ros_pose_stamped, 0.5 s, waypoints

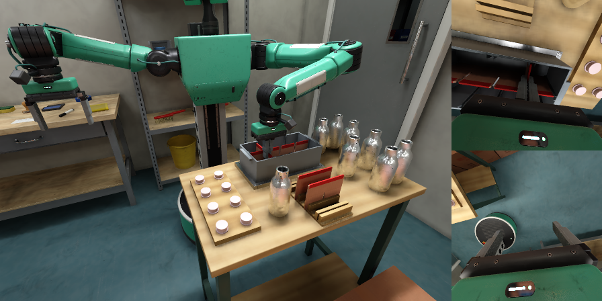R 440 -536 257, 0 0 -100, 0 -100 0, 110. L 539 63 85, 0 -1 -100, 8 -100 1, 2. Base. Camera 1134 -253 466, -85 23 -48, 29 96 -4
right_pose: {position: {x: 0.4399, y: -0.5361, z: 0.2571}, orientation: {x: -1.000, y: 0.000, z: 0.001, w: 0.001}}
right_gripper: {position: 0.1100}
left_pose: {position: {x: 0.5385, y: 0.0631, z: 0.0849}, orientation: {x: 0.999, y: 0.041, z: 0.000, w: 0.003}}
left_gripper: {position: 0.0018}
base: {forward: 0.0000, left: 0.0000, turn_left: 0.000}

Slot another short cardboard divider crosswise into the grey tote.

right_pose: {position: {x: 0.4398, y: -0.5366, z: 0.2564}, orientation: {x: -1.000, y: 0.000, z: 0.000, w: 0.000}}
left_pose: {position: {x: 0.5384, y: 0.0635, z: 0.0839}, orientation: {x: 0.999, y: 0.041, z: 0.000, w: 0.002}}
left_gripper: {position: 0.0238}
base: {forward: 0.0000, left: -0.0002, turn_left: -0.001}
